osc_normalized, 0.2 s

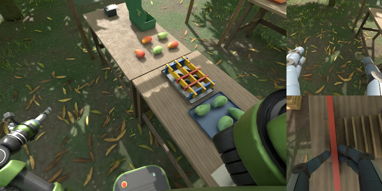R -8 -949 42, -41 -11 -91, -26 96 0, 16, tips 0 -17 145, 12 15 147, -12 16 146. L 470 384 245, 77 28 -57, 34 -94 0, 126, tips 0 75 145, 12 -74 147, -12 -74 147. Base. Head -16 57. Camera 99 -22 808, 53 -15 -84, -27 -96 0

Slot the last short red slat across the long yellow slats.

[0.000, 0.000, -0.007, 0.000, 0.000, 0.000, 0.87, 0.000, 0.015, 0.000, 0.000, -0.017, -0.001, 0.000, -0.015, 0.000, 0.000, 0.000, 0.000, 0.000, 0.000, 0.000, -1.00, 0.000, 0.000, 0.000, 0.000, 0.000, 0.000, 0.000, 0.000, 0.000, 0.000, 0.000, 0.000, 0.000, 0.000]
